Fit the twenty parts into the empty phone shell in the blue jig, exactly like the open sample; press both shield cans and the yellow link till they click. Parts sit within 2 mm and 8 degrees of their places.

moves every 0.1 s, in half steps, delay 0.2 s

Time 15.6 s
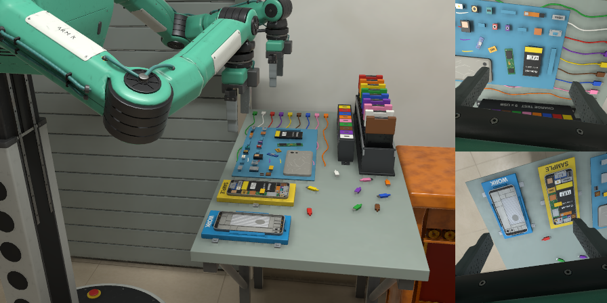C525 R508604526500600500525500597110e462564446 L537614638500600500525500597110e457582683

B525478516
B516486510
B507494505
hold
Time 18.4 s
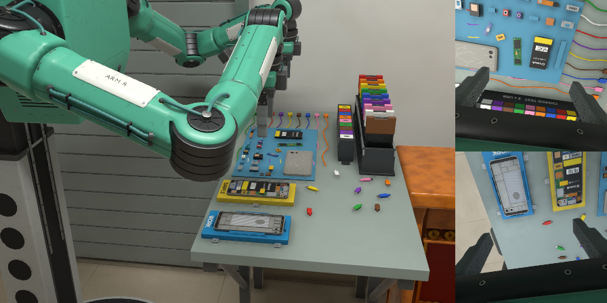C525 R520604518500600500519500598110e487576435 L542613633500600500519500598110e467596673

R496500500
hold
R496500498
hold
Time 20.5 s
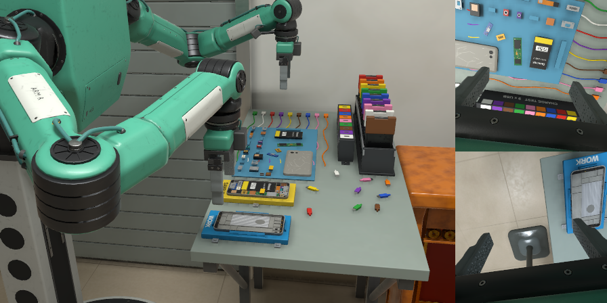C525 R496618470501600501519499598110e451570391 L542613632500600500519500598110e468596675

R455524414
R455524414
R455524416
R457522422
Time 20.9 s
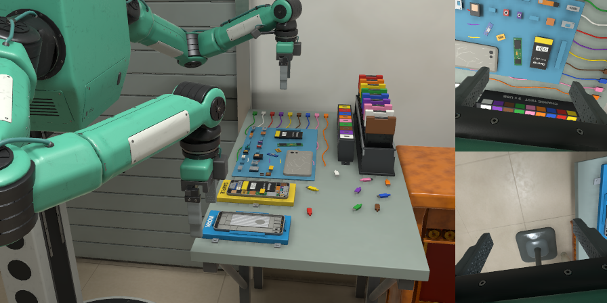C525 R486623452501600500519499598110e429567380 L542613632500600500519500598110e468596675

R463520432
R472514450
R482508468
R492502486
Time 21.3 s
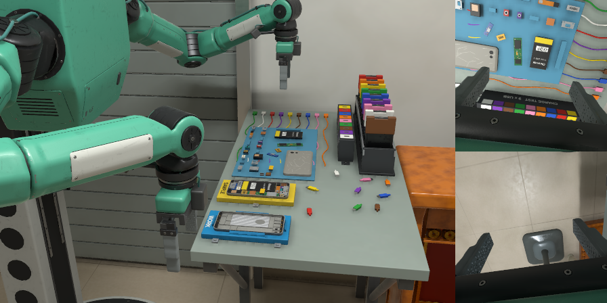C525 R478628436501600500519500598110e409561376 L542613632500600500519500598110e468596675

hold
hold
R498498500
hold
L498500496
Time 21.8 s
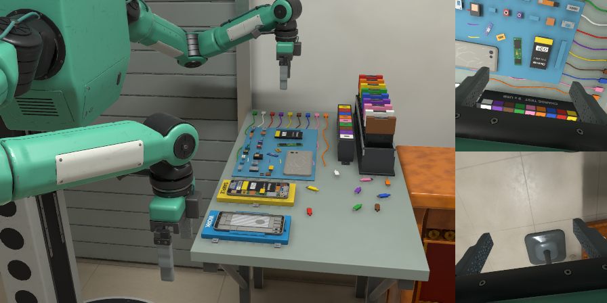C525 R477629433501600500519500598110e404560375 L542613632500600500519500598110e468596675

L500502482498500500500e510498496
L502506462496502500500e518500490
L505508440494504500500e524502484
L503512418492504500500e534504474
R498500500 L501512402492504502500e540506468
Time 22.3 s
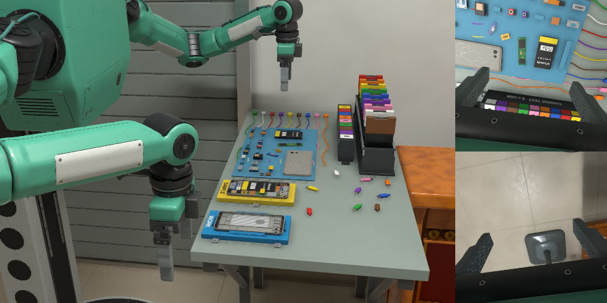C525 R477629433501600500519500598110e404560375 L542614628500600499519501598110e470596674

L497512386490506502500e548502462
L493510372490508502500e554496459
L485508364490508504500e558492457
L475506360492508504500e562488451
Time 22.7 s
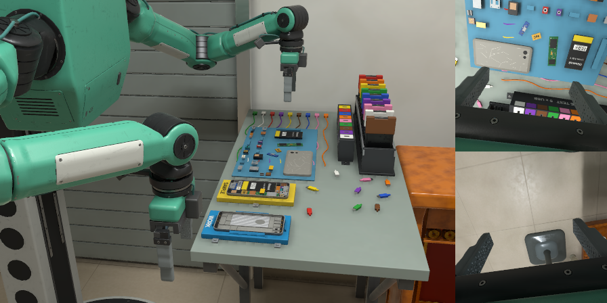C525 R477629433501600500519500598110e404560375 L543617608498600493523507597110e478597668

L465504360494508504500e565482447
L455504364496508506500e565474447
L447504374498508506500e565466445
L441506387502506506500e563458445
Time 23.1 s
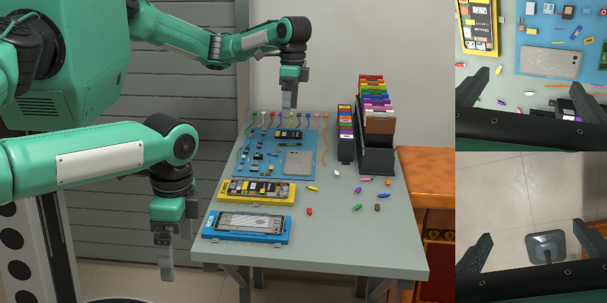C525 R477629433501600500519500598110e404560375 L539619579495599489528512595110e491594657

L437508405504504506500e557454447
L437510421506504506500e550452448
L441512439508504504500e544452452
L446514455510502504500e538454456
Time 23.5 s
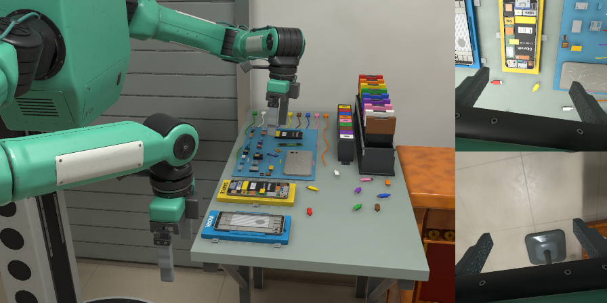C525 R477629432501600500519500598110e404560375 L527621554490599491532512594110e504586646

L452514470510500504500e532454460
L460512482510498502500e526458466
L468510490510498500500e520466474
L478508496508500500500e514476480
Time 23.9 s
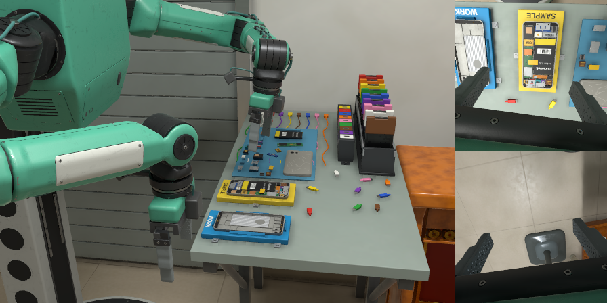C525 R477629432501600500519500598110e404560375 L516625543487599499533506594110e513576636

L486504498504500500500e510478484
L492502502
hold
hold
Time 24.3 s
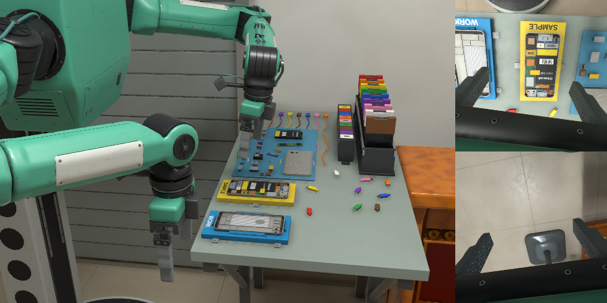C525 R477629432501600500519500598110e404560375 L511627541487599504532500595110e516569632

hold
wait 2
L498496502
hold
L498498504
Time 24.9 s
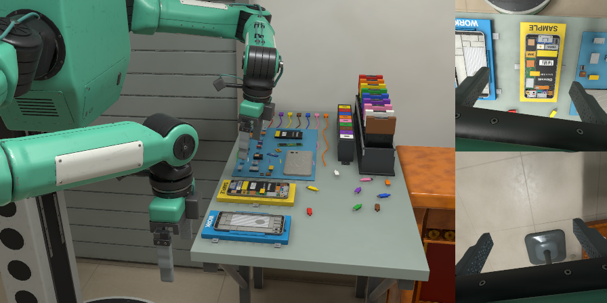C525 R477629432501600500519500598110e404560375 L511627541487599504532500595110e516569632

hold
hold
L502496522
L508492546
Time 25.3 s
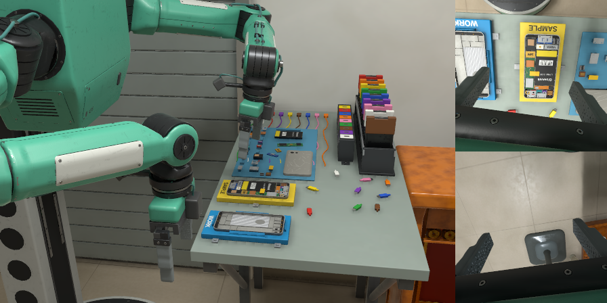C525 R477629432501600500519500598110e404560375 L511626542487599504532500595110e516569632

L515492578
L521494602
L525496618
L525498622
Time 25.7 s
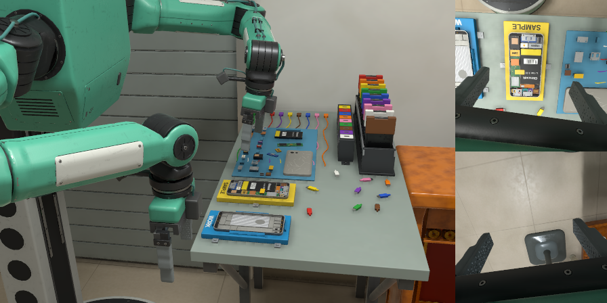C525 R477629432501600500519500598110e404560375 L513625553487599504532500595110e513568641

L525500622e433476593
L525500620502500500500
L523498608
L517498590
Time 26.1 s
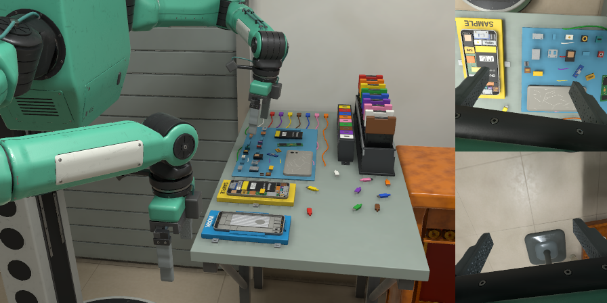C525 R477629433501600500519500598110e404560375 L519625579487599504532501595110e499564662

L511498562
L506500536
L502500514
L500498504
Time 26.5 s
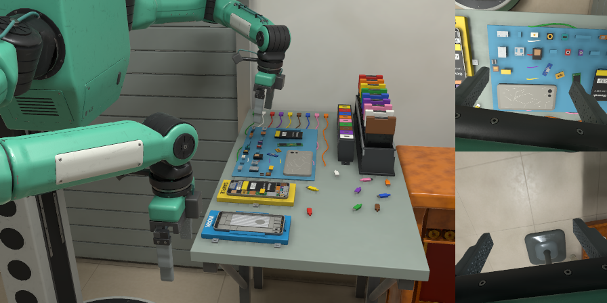C525 R477629433501600500519500598110e404560375 L522625596487599504532500595110e487561675

hold
hold
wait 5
L502498518
L508498544
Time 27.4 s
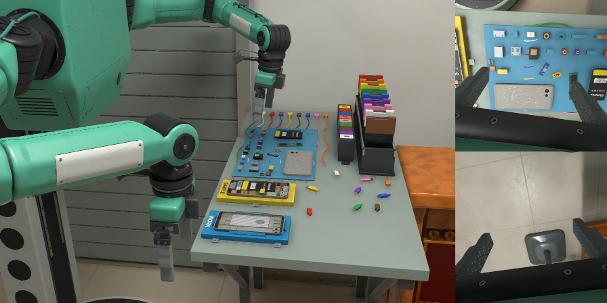C525 R477629433501600500519500598110e404560375 L523625597487599505532500595110e486561675

L513500576
L517500600
L519498616
L521498618
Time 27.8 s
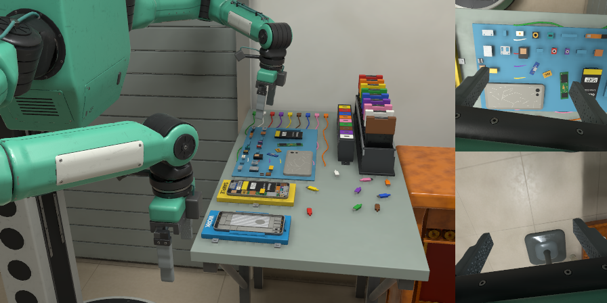C525 R477629432501600500519500598110e404560375 L525625605487599505532500595110e481559680

L519498606
L515498588
L509498560
L504500534
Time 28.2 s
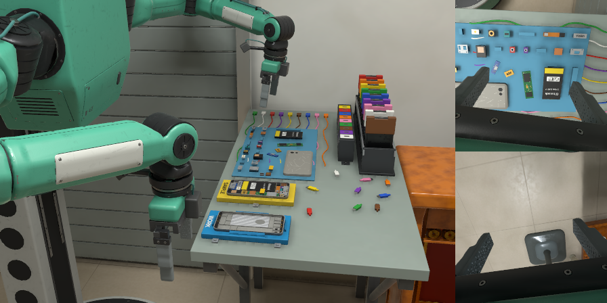C525 R477629433501600500519500598110e404560375 L529625629487599504532500595110e468556688

L502500514
L500498504
hold
hold
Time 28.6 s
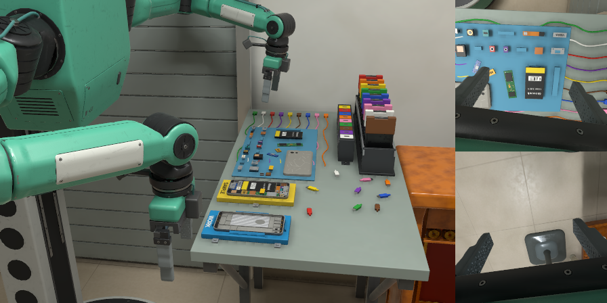C525 R477629433501600500519500598110e404560375 L531625638487599504532500595110e464556690

L500498496502488500462
L506498492504472498500
L512500486504450494500e516494494
L516500480506434492500e518496492
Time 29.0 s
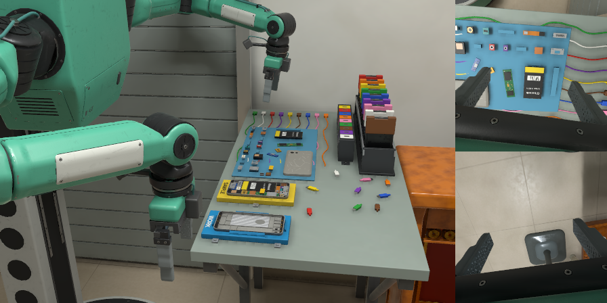C525 R477629433501600500519500598110e404560375 L531625638487599504526499597095e464556689

L518496478506424492500
L518498476506422492500
L520498476506420492500
L520498476504420492500
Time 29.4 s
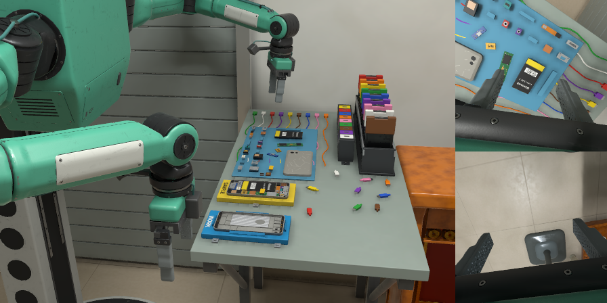C525 R477629433501600500519500598110e404560375 L535625634490599503477495597072e467555688

L520498478504420492500
L520500478502418492500
L520506478502418492500
L518516478502420494500e524502486
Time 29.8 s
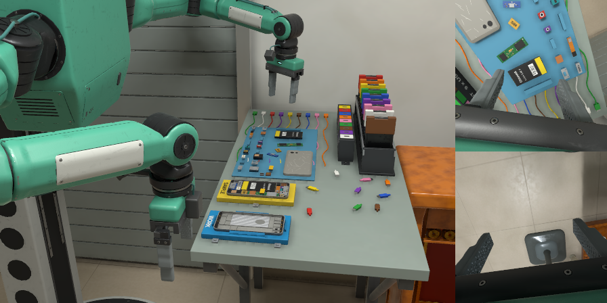C525 R477629433501600500519500598110e404560375 L540625629494600502426494568072e471557686

L516546480500430494500e524512484
L514580484500442494500e522522484
L506626488500460496500
L502648494498476498500
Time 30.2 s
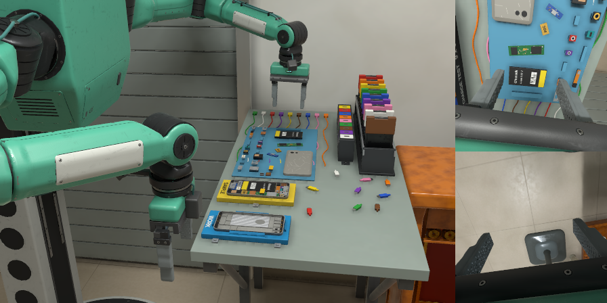C525 R477629433501600500519500598110e404560375 L544633625498600501402498519072e475559683

L498604498
L498538500500496498500
hold
hold
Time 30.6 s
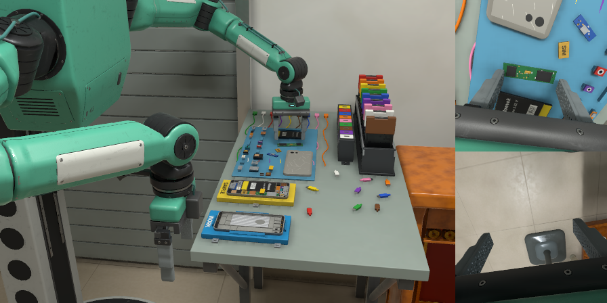C525 R477629433501600500519500598110e404560375 L545656623499600500400499503072e480567679

hold
hold
L502502500
L504506498
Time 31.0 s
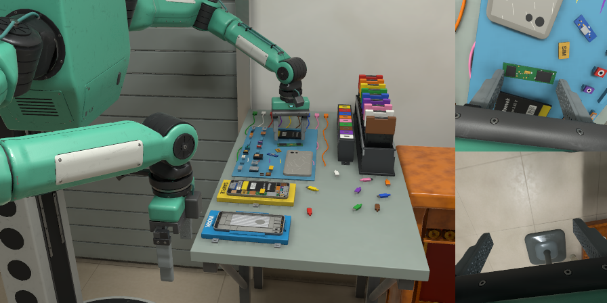C525 R477629433501600500519500598110e404560375 L545656623499600500400499503072e480567679

L502512498
L500518500
L498518500
L498514500
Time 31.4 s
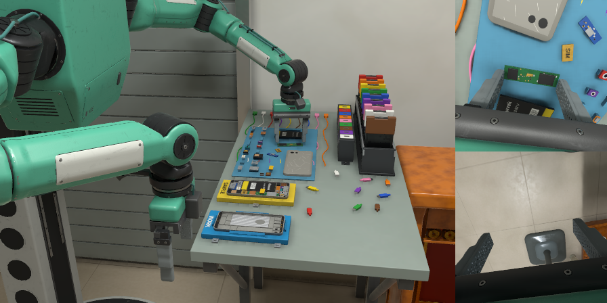C525 R477629433501600500519500598110e404560375 L546658623499600500400499503072e481568678

hold
L498502502
hold
hold
L496498502
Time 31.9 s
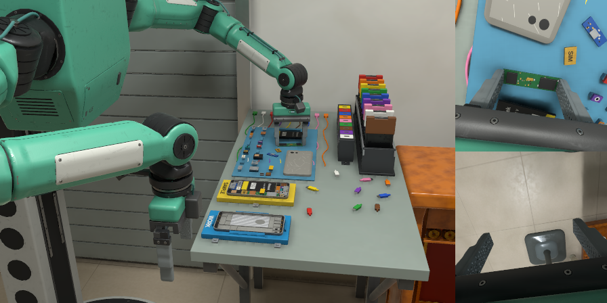C525 R477629433501600500519500598110e404560375 L546661623500600500400500503072e481569678

L496496502
L498498502
L498502500
L498502500
hold
